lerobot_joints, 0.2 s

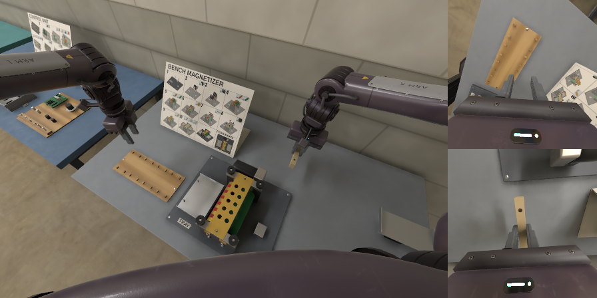R joints 99 58 -115 96 -72 2 -17, 483 -325 957, 1 0 -100, 57 82 0, 15. L joints 111 30 -133 74 -63 26 -148, 589 267 1002, 0 0 -100, 98 -19 0, 36. Torso joints 807. Base. Camera 130 -10 1508, 58 -7 -81, -12 -99 0
{"right_j1.pos": 99.0, "right_j2.pos": 58.1, "right_j3.pos": -114.5, "right_j4.pos": 96.5, "right_j5.pos": -72.3, "right_j6.pos": 2.4, "right_j7.pos": -17.2, "right_grip.pos": 14, "left_j1.pos": 110.5, "left_j2.pos": 30.2, "left_j3.pos": -133.1, "left_j4.pos": 73.7, "left_j5.pos": -63.2, "left_j6.pos": 25.6, "left_j7.pos": -148.2, "left_grip.pos": 33, "t1.pos": 806.8, "forward.pos": 0.0, "left.pos": 0.0, "turn_left.pos": 0.0}

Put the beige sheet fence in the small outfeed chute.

{"right_j1.pos": 101.3, "right_j2.pos": 53.6, "right_j3.pos": -113.8, "right_j4.pos": 101.4, "right_j5.pos": -73.9, "right_j6.pos": 3.3, "right_j7.pos": -9.1, "right_grip.pos": 11, "left_j1.pos": 110.5, "left_j2.pos": 30.2, "left_j3.pos": -133.1, "left_j4.pos": 73.7, "left_j5.pos": -63.1, "left_j6.pos": 25.5, "left_j7.pos": -148.2, "left_grip.pos": 33, "t1.pos": 807.4, "forward.pos": 0.0, "left.pos": 0.0, "turn_left.pos": 0.0}
